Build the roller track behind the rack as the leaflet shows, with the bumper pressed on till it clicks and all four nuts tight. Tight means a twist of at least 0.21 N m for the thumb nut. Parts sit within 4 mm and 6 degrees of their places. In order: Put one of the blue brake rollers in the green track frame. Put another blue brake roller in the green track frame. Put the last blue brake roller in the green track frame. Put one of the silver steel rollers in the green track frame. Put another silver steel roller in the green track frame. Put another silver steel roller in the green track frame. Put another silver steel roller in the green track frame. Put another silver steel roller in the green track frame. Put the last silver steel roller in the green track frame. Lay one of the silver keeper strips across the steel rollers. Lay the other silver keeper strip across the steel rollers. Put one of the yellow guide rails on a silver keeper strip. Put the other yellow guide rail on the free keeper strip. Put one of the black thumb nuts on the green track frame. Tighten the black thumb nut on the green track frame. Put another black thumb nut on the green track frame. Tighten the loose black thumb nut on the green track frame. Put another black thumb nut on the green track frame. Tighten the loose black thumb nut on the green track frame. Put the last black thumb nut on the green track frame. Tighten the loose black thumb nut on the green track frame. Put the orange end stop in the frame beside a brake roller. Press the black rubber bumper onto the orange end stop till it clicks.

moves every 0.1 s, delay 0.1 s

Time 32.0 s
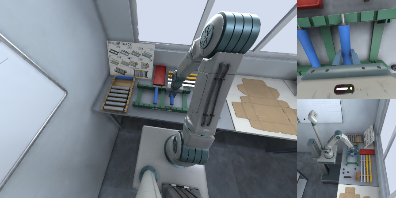C559 R548673358500600499599500486027e549537316

R500509500
R500505500
R500502500
hold
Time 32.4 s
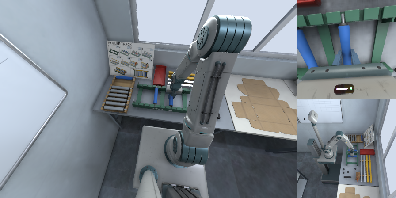C559 R547677357500600499599500486027e549539319

hold
R500500500500500500515
R500500500500500500505
hold
hold
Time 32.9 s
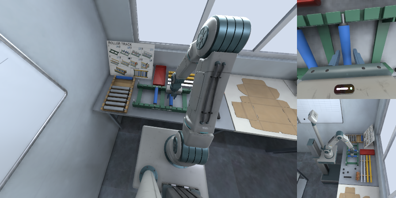C559 R547677357500600499599500486032e549539319

R500495500
R500486500
R500471500
R499456500
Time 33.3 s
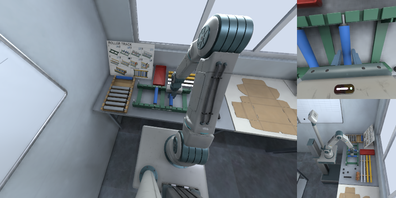C559 R547676357500600499599500486032e549537317

R488453506501495500500
R469464516501487500500
R452479526501479499500
R444492531501476499500
